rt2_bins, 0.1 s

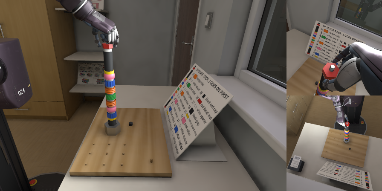R 434 -36 389, 5 41 -91, 99 -14 -1, 26, tips 13 12 104, 13 66 105, 6 36 62, -8 34 55, -18 33 50. Base. Camera 450 -653 472, 17 90 -41, 98 -17 2

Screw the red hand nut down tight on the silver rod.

0 128 129 128 129 128 170 171 128 128 128 128 128 128 128 128 128 128 128 128 128 128 128 128 128 128
